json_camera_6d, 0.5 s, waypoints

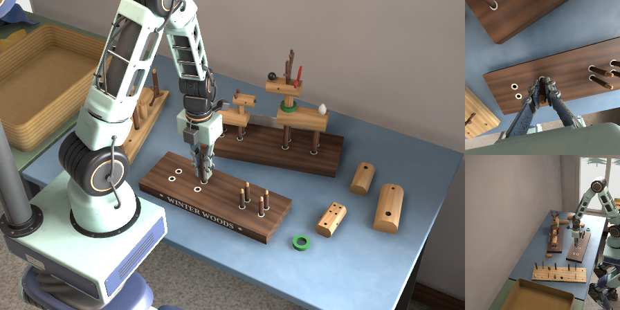R -75 39 1631, 2 74 67, 87 32 -38, 12. Base. Camera 1208, -2 -73 -68
{"arm": {"position": [-0.075, 0.039, 1.631], "rotation": [0.495, -0.594, 0.634, 0.869, 0.318, -0.380], "gripper": 0.012}, "base": [0.000, 0.000, 0.000]}

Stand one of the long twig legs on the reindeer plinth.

{"arm": {"position": [-0.075, 0.039, 1.631], "rotation": [0.497, -0.591, 0.635, 0.868, 0.319, -0.381], "gripper": 0.030}, "base": [0.000, 0.000, 0.000]}
